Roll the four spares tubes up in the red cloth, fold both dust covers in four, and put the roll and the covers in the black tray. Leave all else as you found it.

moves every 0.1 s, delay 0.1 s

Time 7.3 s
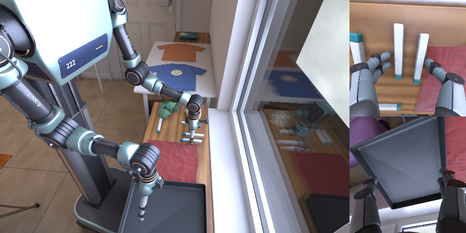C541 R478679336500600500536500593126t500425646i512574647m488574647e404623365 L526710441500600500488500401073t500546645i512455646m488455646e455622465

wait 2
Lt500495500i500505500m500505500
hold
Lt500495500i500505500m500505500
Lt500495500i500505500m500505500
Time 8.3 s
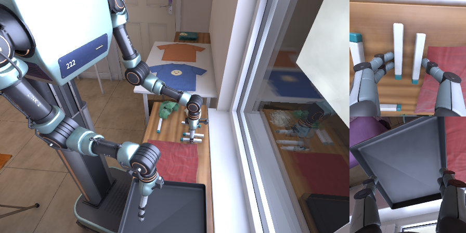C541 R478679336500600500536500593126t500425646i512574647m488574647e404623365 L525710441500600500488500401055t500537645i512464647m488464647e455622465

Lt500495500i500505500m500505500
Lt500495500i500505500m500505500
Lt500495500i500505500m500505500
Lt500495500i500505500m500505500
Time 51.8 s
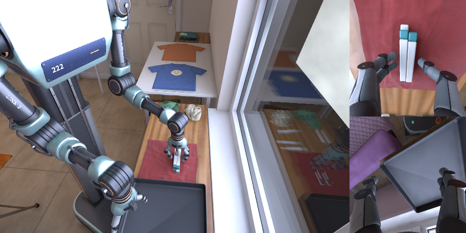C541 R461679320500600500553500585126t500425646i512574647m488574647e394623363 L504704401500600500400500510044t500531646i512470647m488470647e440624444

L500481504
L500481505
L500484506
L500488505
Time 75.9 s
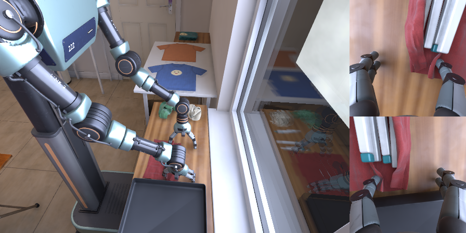C541 R506710377507597524599497483122t500430646i512569647m488569647e437607360 L512710424502597475400503503121t500570646i512431647m488432647e449605455

R502499499 L502499501
hold
hold
hold
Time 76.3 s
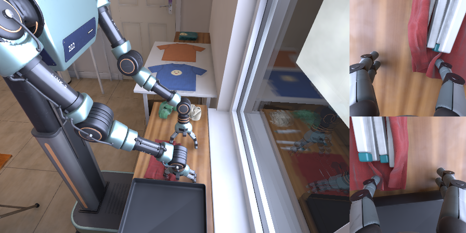C541 R507710376507597524599497483122t500430646i512569647m488569647e438606359 L513710424502597476400502502121t500569646i512431647m488432647e451604455

hold
Lt500501500
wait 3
R499497501500500501500t500503500i500498500m500498500 L499497500t500497500i500503500m500501500
R499494501501500501500t500511500i500489500m500489500 L499495500499500500500t500489500i500511500m500510500
R500490500t500512500i500488500m500488500 L499491501498500500500t500488500i500512500m500511500
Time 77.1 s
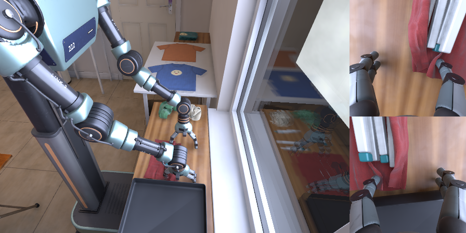C541 R507709377506597525599498483114t500434646i512565647m488566647e438606360 L513709424502597475400502502115t500566646i512435647m488434647e450605455

R499488499502500500500t500509500i500489500m500489500 L499487502498500501500t500490500i500512500m500510500
R498484500503500500500t500506500i500489500m500489500 L498484502498501501500t500494499i500512500m500510499
R497482499503500500500t500504500i500488500m500489500 L497482503497501500500t500496499i500512500m500510499
R495479498503499499500t500505500i500489500m500489500 L494479505497501500500t500495500i500510500m500511500
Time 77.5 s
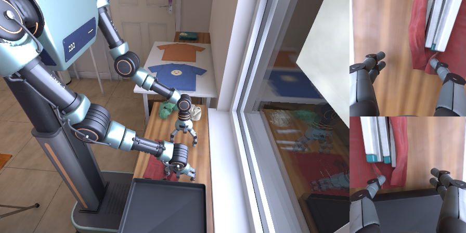C541 R507702376506596528599499483089t500444646i512550647m488551647e433608359 L513703425501596472400502503089t500556645i512451647m488448647e444607456

R491477498503498499500t500506500i500495500m500496500 L490477506497502500500t500493500i500505500m500505500
R490479499503498499500t500508500i500496500m500495500 L490479506497502499500t500492500i500503500m500505500
R491484499502498500500t500509500 L492485505498502499500i500501500m500500499
R495491499t500502500i500495500m500495500 L495491503t500498500i500506500m500506500
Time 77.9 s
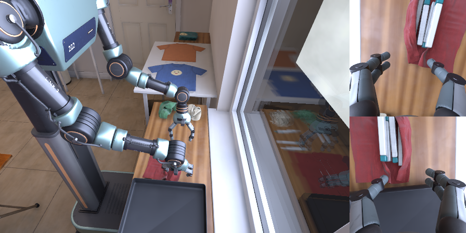C541 R504695376507595532599498486076t500451646i512544647m488545647e425611359 L509695427501595468400503505076t500549645i512456647m488454647e435610458

Ri500499500m500499500 Li500501500m500502500
R500500500t500502500 Lt500497500
Rt500506499i500496499m500495499 Lt500493500i500504500m500505500
Rt500503500i500496500m500496500 Lt500497500m500504500
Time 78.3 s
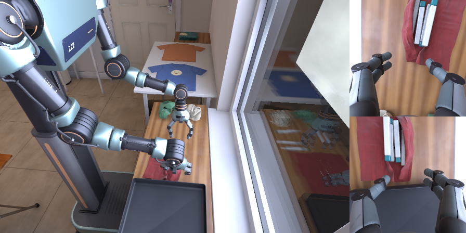C541 R503693376506595532599499486071t500454646i512542647m488543647e425611359 L509694428500595468400502506072t500546645i512458647m488457646e434611458

R497500501t500509500i500488500m500488500 L497500500t500490500i500512500m500512500
R495502501t500512500i500488500m500488500 L495502499500501500500t500488500i500512500m500512500
R494504501499499500500t500512500i500488500m500488500 L494504498t500488500i500512500m500512500
R494505502t500512500i500488500m500488500 L493505498501501501500t500488500i500512500m500512500
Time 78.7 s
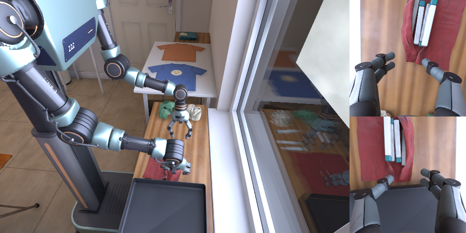C541 R502695376506595532599498487046t500467646i512529647m488529647e424611360 L507695427500595468400502507046t500533646i512471647m488470647e434611458

R494505502t500512500i500488500m500488500 L493505499501502501500t500488500i500512500m500512500
R493505502499500500500t500513500i500488500m500488500 L494505499501502500500t500488500i500512500m500512500
R494505502499499501500t500511500i500495500m500495500 L494506498501501500500t500489500i500506500m500505500
R494505502t500506500i500495500m500495500 L493506498501501500500t500495500i500504500m500505500
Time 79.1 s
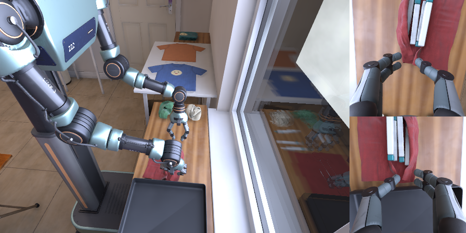C541 R499697377505595531599499487021t500479646i512518647m488518647e423611361 L505697427499595469400501509022t500521646i512483647m488482647e433611457

R495505501499500500500t500504499i500497499m500497499 L494505499t500498499i500502499m500502499
R495506501499500500500t500508497i500492498m500492498 L495505498501501500500t500494497i500507498m500507498
R496505501t500501500i500499500m500499500 L496505498t500497499i500502499m500502499
R496505501 L497505499500501500500t500493498i500505499m500504499
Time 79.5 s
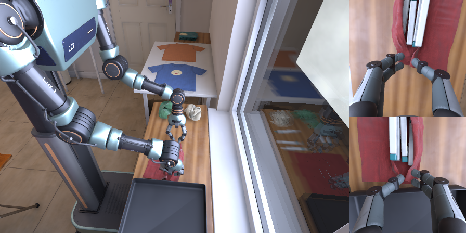C541 R498700377504595530599500488008t500487644i512512646m488512646e422611361 L503700426498596471401501510011t500515644i512487646m488486646e433611456

R497506501 L497505499t500491497i500506498m500506498
R497506501 L497505499t500491497i500507498
R499505501 L498506499t500506503i500496502m500497502
R499505501 L499506499t500509504
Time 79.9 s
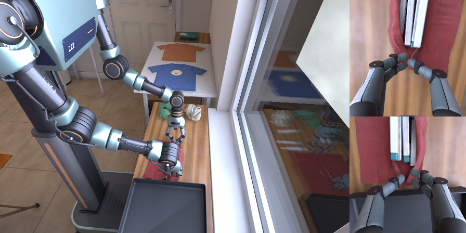C541 R497703378504595530599499488012t500485646i512514646m488514646e423611361 L502703426498596471401501511000t500506641i512493644m488492644e434610456

R499505501 L499505499501500500500i500493502
R500505500499500500500 L499505499
R500506500 L500505499500500500500
R499506501 L499506500
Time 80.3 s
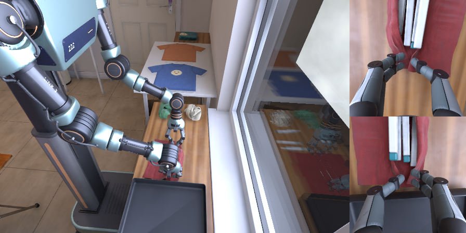C541 R497705378504596529599500488012t500485646i512514646m488514646e425611361 L502705425497596471401501511012t500515645i512486647m488486647e436610456

R499506501 L499506500
R499505500 L499506499
R499504500 L499504499
R499503500 L499502500
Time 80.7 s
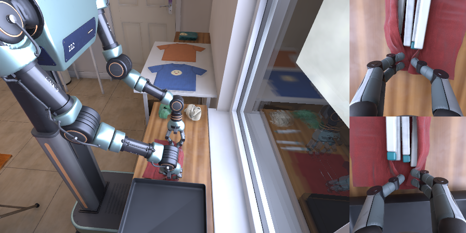C541 R497709378504596529599500488012t500485646i512514646m488514646e427610360 L502709425497596471401501511013t500515646i512486647m488486647e438609456

L499501500
hold
Lm500499500
hold
Rm500501500
R500500500 L500500500m500498500
